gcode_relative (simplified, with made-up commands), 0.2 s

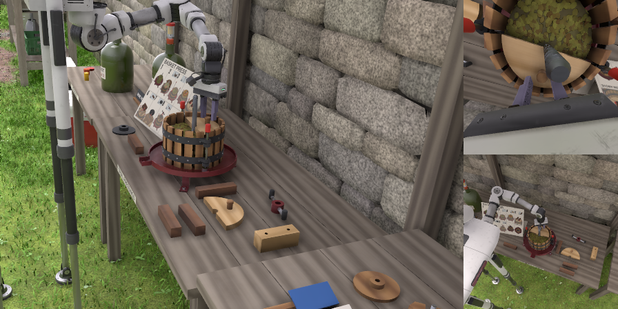R 583 -312 206, -1 -2 -100, -50 87 -1, 35. Base. Camera -88 -1867 794, 41 82 -40, 91 -42 7

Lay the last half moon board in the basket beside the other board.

G91 G1 X7.1 Y8.3 Z22.8 A-0.3 B-0.4 C0.0 S34.7
